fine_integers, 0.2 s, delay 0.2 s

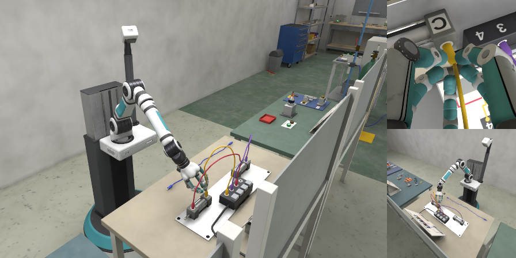R 754 -50 107, 55 27 -79, 70 37 61, 25, tips 0 -21 143, 19 -6 146, 13 14 146, -14 15 145, -18 -5 146. Base. Camera 1399 -951 1009, -55 69 -46, 77 64 3
75392,-4996,10664,13904,22946,7738,2463,0,-2147,14252,1918,-552,14578,1334,1415,14562,-1351,1479,14519,-1811,-526,14623,0,0,0

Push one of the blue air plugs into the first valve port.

71440,-7063,12829,13914,22962,7734,3614,0,-2638,14615,2389,-768,14616,1535,2000,14635,-1580,2092,14627,-2446,-808,14702,5,0,4
